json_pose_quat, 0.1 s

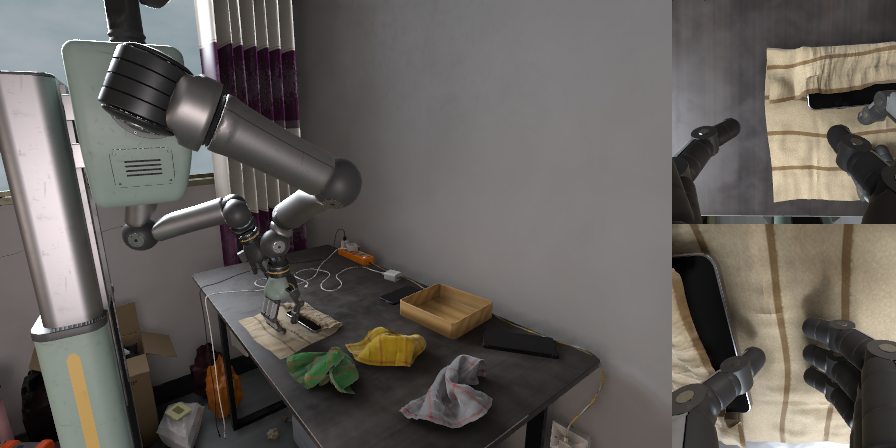R 338 37 752, 6 2 -100, -98 -21 -6, 29, tips 0 -24 145, 23 23 146, 0 23 147, -23 23 147. L 343 151 838, 38 2 -93, 6 -100 0, 69, tips 0 44 145, 23 -100 131, 0 -43 147, -23 -100 131. Base. Camera 56 -873 1255, 43 87 -23, 89 -45 -4
{"right": {"position": [0.338, 0.037, 0.752], "rotation": [0.025, -0.777, 0.629, -0.019], "gripper": 0.029, "thumb": [0.000, -0.024, 0.145], "index": [0.023, 0.023, 0.146], "middle": [0.000, 0.023, 0.147], "ring": [-0.023, 0.023, 0.147]}, "left": {"position": [0.343, 0.151, 0.838], "rotation": [0.007, -0.981, -0.028, -0.192], "gripper": 0.069, "thumb": [0.000, 0.044, 0.145], "index": [0.023, -0.100, 0.131], "middle": [0.000, -0.043, 0.147], "ring": [-0.023, -0.100, 0.131]}, "base": [0.000, 0.000, 0.000]}

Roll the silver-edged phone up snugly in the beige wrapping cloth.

{"right": {"position": [0.338, 0.037, 0.749]}, "left": {"gripper": 0.070, "index": [0.023, -0.103, 0.129], "ring": [-0.023, -0.103, 0.129]}}
